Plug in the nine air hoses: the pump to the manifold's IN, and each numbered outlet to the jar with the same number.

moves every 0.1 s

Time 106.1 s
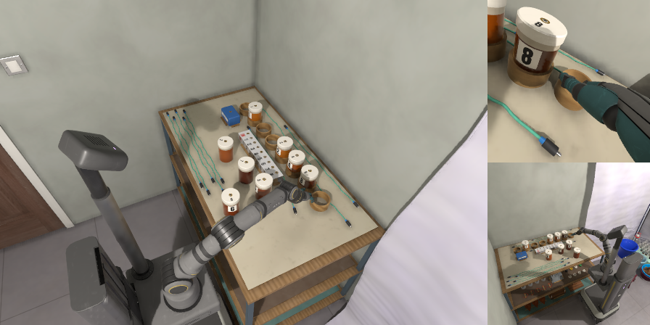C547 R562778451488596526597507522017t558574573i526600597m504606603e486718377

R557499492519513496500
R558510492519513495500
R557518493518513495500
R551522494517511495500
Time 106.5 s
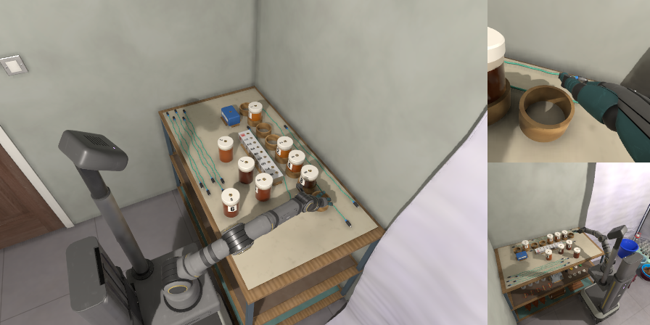C547 R582781449497588547600499508018t558574573i526600597m504607603e494727377

R544520495514509495500
R533515496511507495500
R524510497508505496500
R513505499
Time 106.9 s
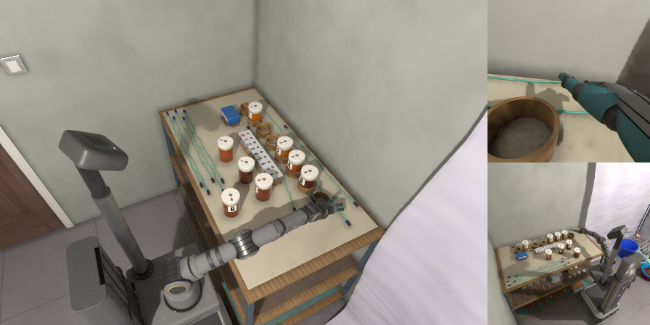C547 R594786448506581558600494499018t558574573i526600597m504607603e499738378

hold
hold
hold
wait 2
R500508500
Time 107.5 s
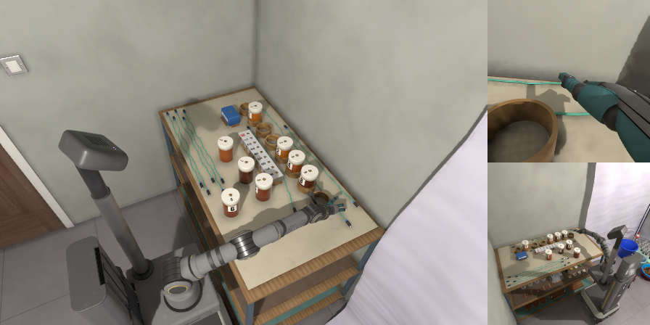C547 R595786448506581559600493499018t558574573i526600597m504607603e500740378

R500515500500501500500
R500518500
R500513500
R500508499
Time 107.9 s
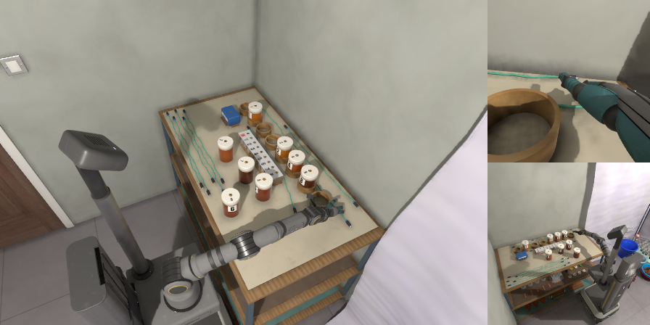C547 R595791448507581559600493498018t558574573i526600597m504607603e500741378

R500505500
R500503499
hold
R500502500m499499500
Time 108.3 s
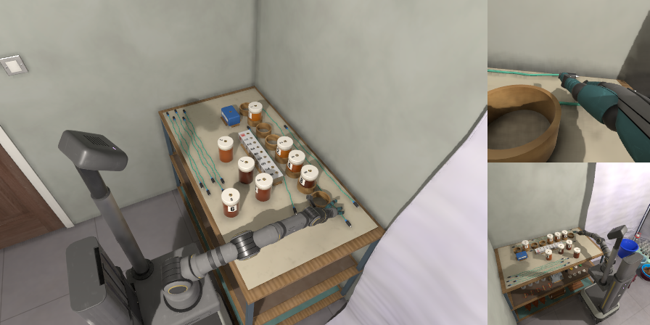C547 R595792448507581559600493498018t558574573i526600597m506608603e500742378

hold
hold
R497500499499500503500
R494498497498499505500m498498501
R489496493495499509500
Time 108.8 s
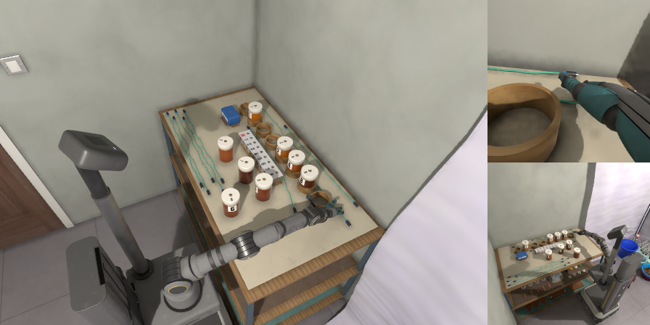C547 R593792448505582557600495498019t558574573i526600597m506609601e500741378

R485494490492498511500m497496502
R483495488488495509500m497496503
R483497487485492507500m496495503
R481498485485490505500
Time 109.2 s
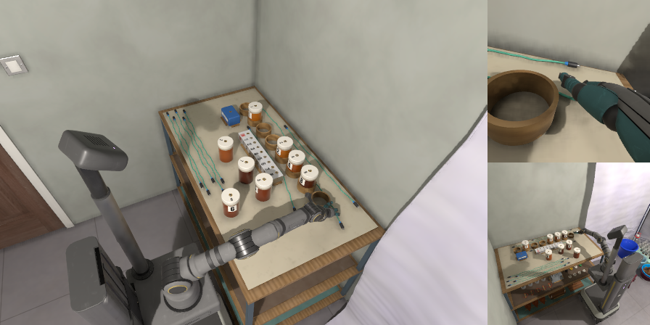C547 R588791443494589545600505505019t558574573i526600597m506610602e499737377

R478498483486490505500m496494503
R476499481487489503500e494480484
R477501480488487500500m496493504
R483502482488485498500m497492504
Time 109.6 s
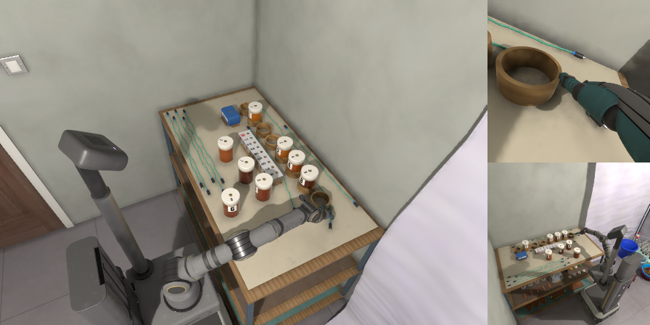C547 R580790437488595530598507517019t558574573i526600597m504610602e497731373

R487503484487484496500m497492504
R489504486486485495500m497492504
R486504486485487494500m498492503
R479504484487490495500
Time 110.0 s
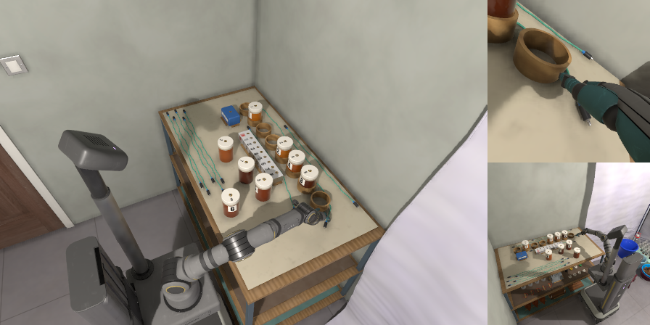C547 R576791431492599512594504533018t558574573i526600597m503608602e494726370

R472503483491494497500m499492504
R467502482495497499500m499492504
R465502482m500492504
R464502483
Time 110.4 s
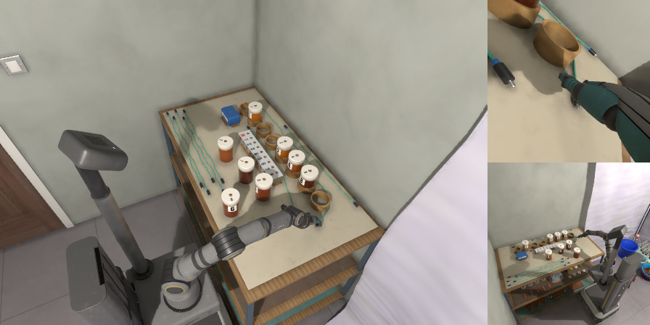C547 R565791425495600506593503537018t558574573i527601597m502607603e487716367

R463502484m501493503
R463502485m502493503
R463502486
R462502487
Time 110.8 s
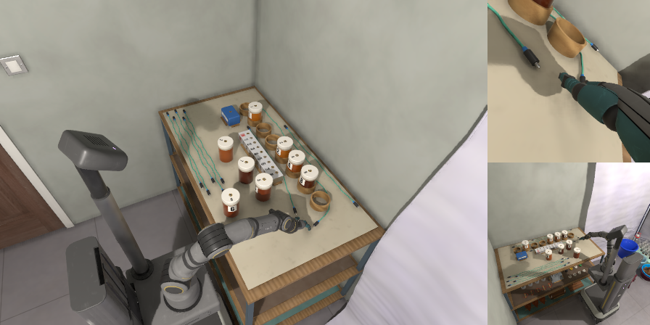C547 R552791420495600506593503537018t558574573i526601597m504607603e477708364

R462502488
R462502489
R462502490
R462502491
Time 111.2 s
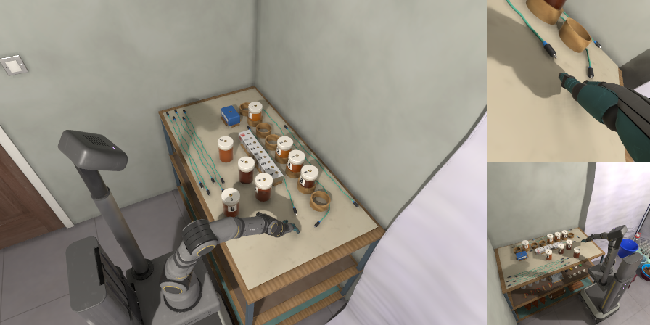C547 R539791416495600506593503537018t558574573i526601597m505607603e466702363

R461502492
R461502493
R461502493
R464502494
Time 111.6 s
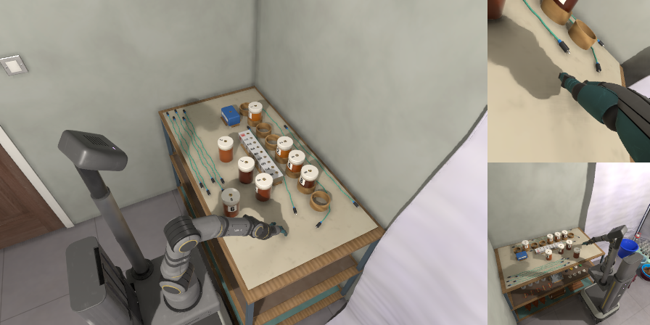C547 R526791413495600506593503537018t558574573i526601597m505607603e454698364

R468502494
R475502496
R481502497m501494503
R488502498
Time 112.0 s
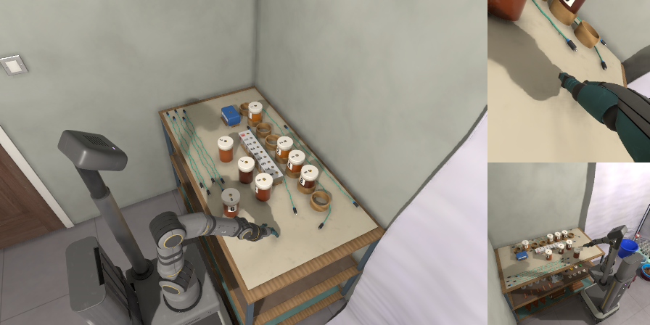C547 R518791412495600506593503537018t558574573i526601597m505608603e443697366

hold
Rm500493503
hold
Rm500492504
R501500500m500491504
R504491501
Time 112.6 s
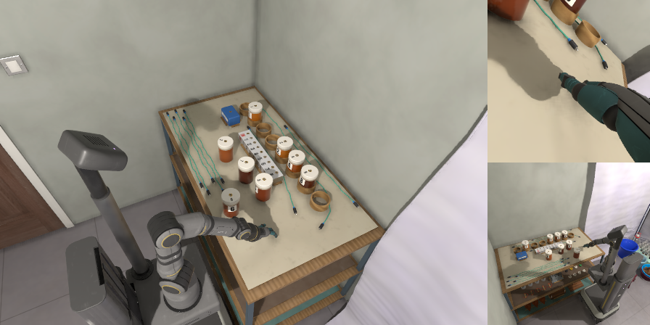C547 R517791411495600505593503537018t558574573i526601597m505608602e441697367

R510482503499499500500
R524478506498498497500
R538480510497496495500m499503499
R549488512496495494500m500506497
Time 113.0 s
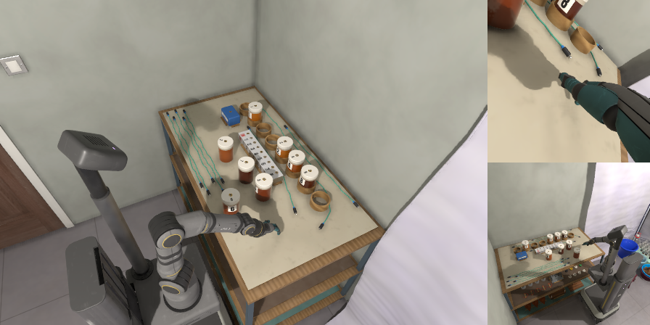C547 R523785413497600503592502539014t558574573i526601597m505600606e444697366

R553494513496495493500m500507497
R555500513496495492500m500504498e555514490
R556502513496495491500e552517496
R557503513496495491500e548520501
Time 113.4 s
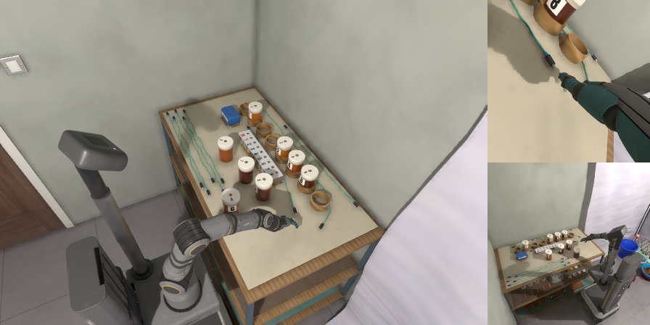C547 R542784418505600498590497544018t558574573i526601597m505607603e463701363

R556503514496495491500e544521507
R556504514497495491500e540523510
R555504514497495490500e538525511
R550505512497496491500
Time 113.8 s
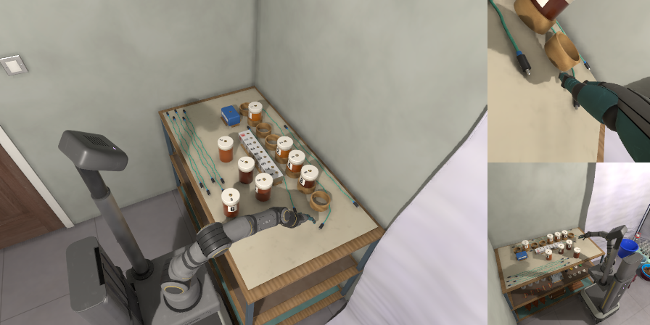C547 R562786422515599494586490550018t558574573i526601597m505607603e478709365

R542506511497496492500
R531506508498497494500
R522506506
R513504504500499497500
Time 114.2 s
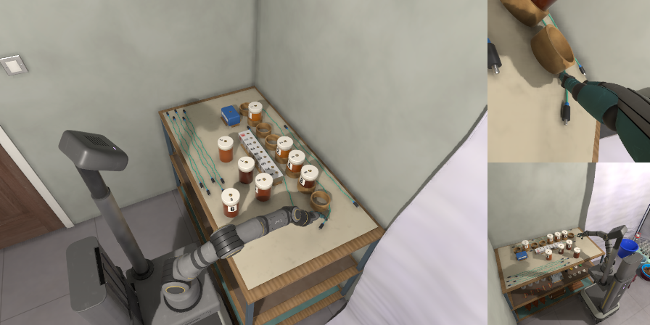C547 R574788425522597491584486553018t558574573i526601597m505607603e486716368

hold
hold
hold
hold
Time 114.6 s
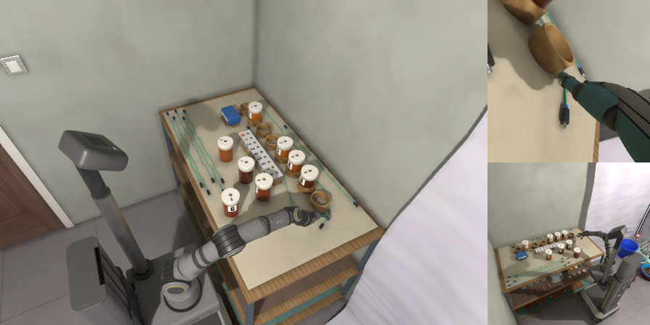C547 R576788426524597492583484553018t558574573i526601597m505607603e487717369

R501502498499497500500
R502505497498495499500
R503509495497492499500
R503510495496492498500
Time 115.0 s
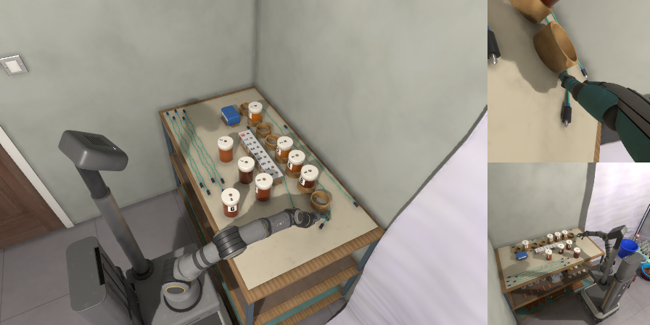C547 R576790425525596491580485559018t558574573i526601597m505607603e488718368

R503510495496492499500
R503508497497494499500
R502507498498496499500
R501507499
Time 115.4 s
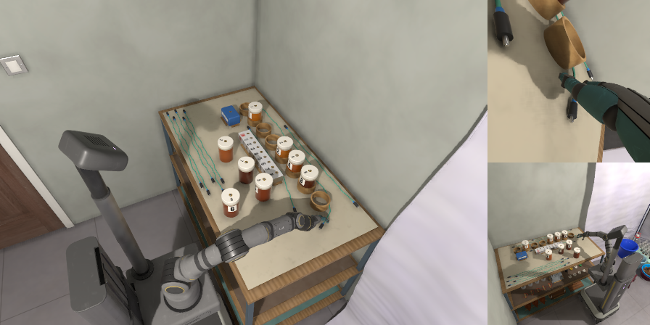C547 R577793424527596489575486565018t558574573i526601597m505607603e490719366

R500506500
R499505499
R497503497
R493501494499501501500
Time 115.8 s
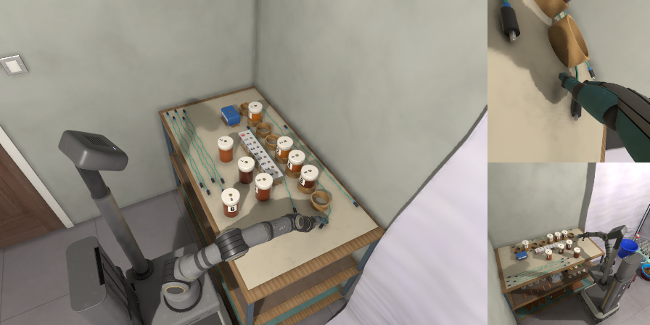C547 R577795423528595489575486565018t558574573i526602596m505607603e489719367

R487500490498502502500
R482499486497503503500i500498501
R476498482497504503500
R473498479496505504500i500497501m500499501
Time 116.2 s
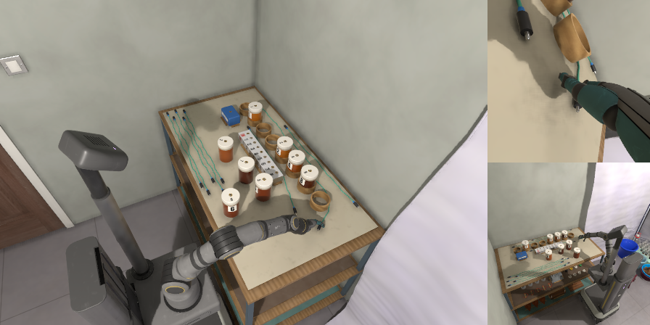C547 R570794418525596486578489562019t558574573i526602596m504608602e485715367

R470497478495505504500i500497502
R470497477494505505500i499497502
R470496478494504506500m501498501
R470496478493503506500i499496502
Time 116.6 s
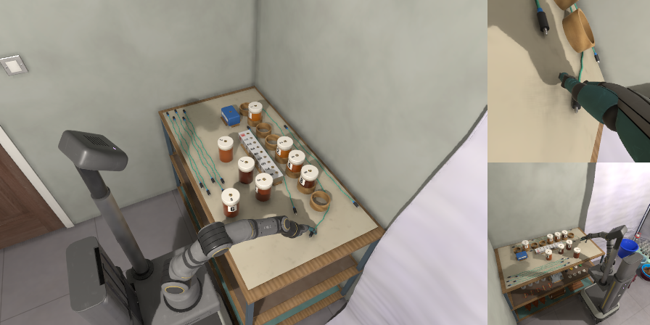C547 R560793410519596478581497558018t558574573i526601597m504607603e477708365

R470496478493503507500
R469497479493503507500
R470497479493504507500
R470497479493503507500
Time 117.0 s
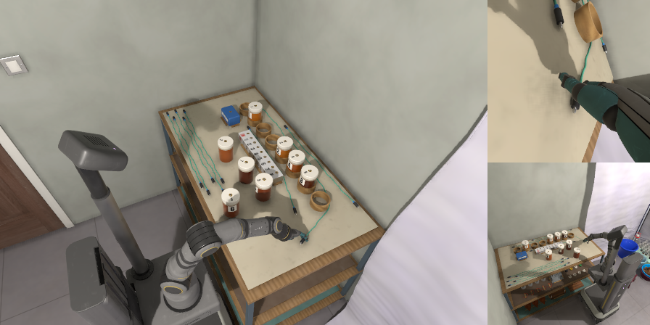C547 R549791403511595471583507555018t558574573i526602597m504607603e469703363

R469496479493503507500
R469496480493503507500i500495502
R468496480493503508500m502499501
R469497481493503508500i500495502
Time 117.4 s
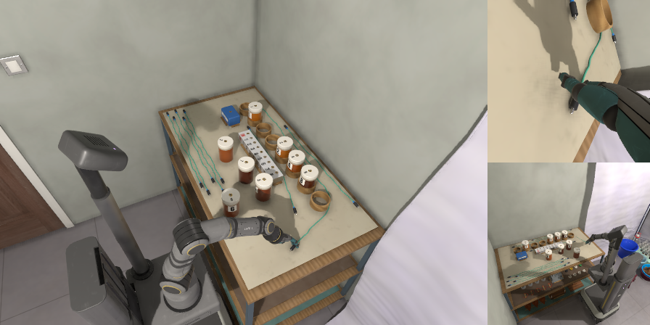C547 R538789396503593463584517551018t558574573i525601597m505608603e460700363

R471497482493503508500
R474498484494502507500i500495502m501497501
R479498487495501506500
R484499489496501505500m501496501
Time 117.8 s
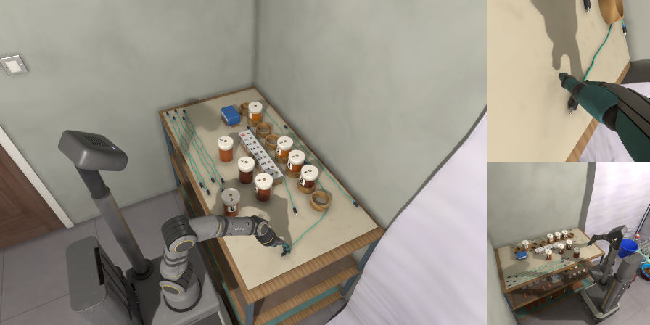C547 R529788391497591458584525548018t558574573i525600597m505608602e452698364

R491500493
Ri501496502m501496501
hold
hold
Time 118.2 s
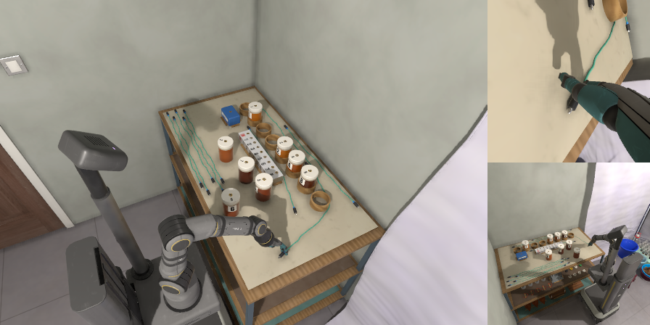C547 R527788389495590457584527547017t558574573i525600597m505606602e449697364

Ri501495503m500498502
hold
hold
hold
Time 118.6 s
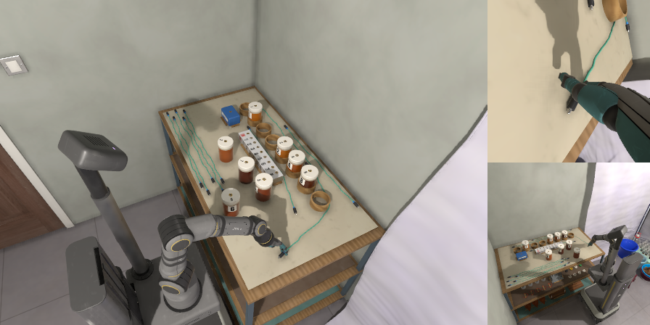C547 R527788389495590457584527547017t558574573i525600598m505606603e449697364

Ri501496502
hold
R501495503501501501500
R502487508502501500500
R505483521507502497500i501497501m500499500
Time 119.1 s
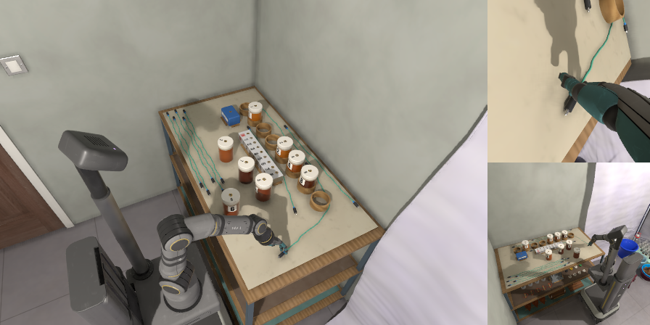C547 R527785391495591458584526547015t558574573i526596599m505605604e448697365

R508485534511504494500i500502499m500501499
R510494543515505491500i500504498m500502499
R511501547517505490500i499504498
R511506547517504490500
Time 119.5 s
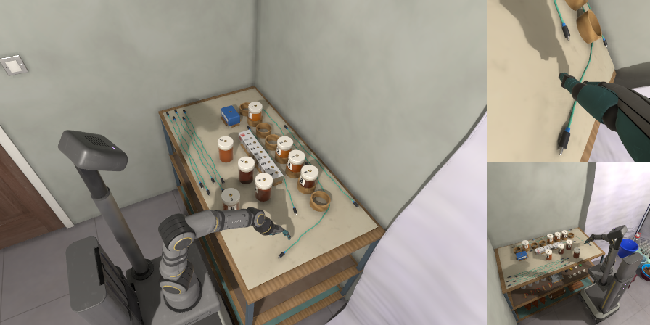C547 R531783406503597474589510545017t558574573i526600598m505607603e450697365

R511508548518503490500
R510509549517503489500
R510509549518502489500e525507506
R509509549517502489500
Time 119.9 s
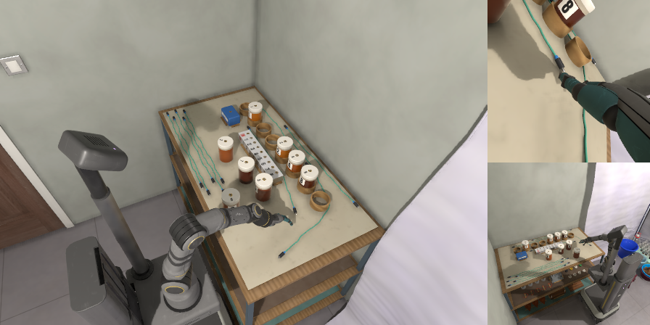C547 R534787423514599494590490542018t558574573i525600597m505607603e457699367

R510509549518501489500
R510509549517501488500
R510509550517500488500
R509508547516499488500
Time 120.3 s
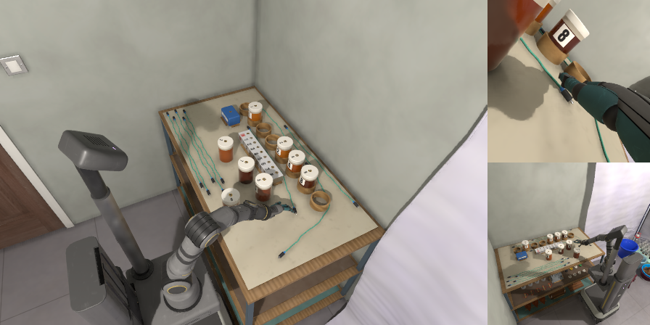C547 R538790441527596513588471537018t558574573i525600597m505607603e468703371

R508507541514499489500
R506505531512499491500
R505503523509499494500
R503502514506499496500
